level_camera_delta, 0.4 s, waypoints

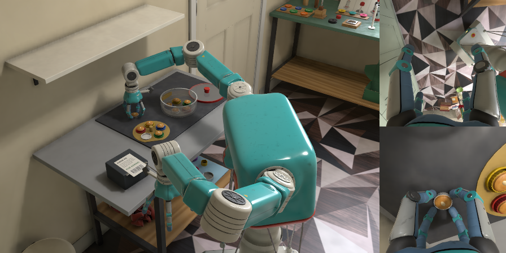R -260 1056 1614, 1 100 1, -40 1 -92, 39, tips 0 -26 124, 26 0 123, 0 26 123, -26 0 123. L -68 935 897, -1 100 0, -8 0 100, 126, tips 0 73 123, 73 0 123, 0 -73 123, -73 0 123. Base. Camera 1081, 0 57 82, 100 0 0

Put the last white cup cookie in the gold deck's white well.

R500502500500500500479t500506500i494500500m500495500r507500500 L500500500500500500500 B500500500
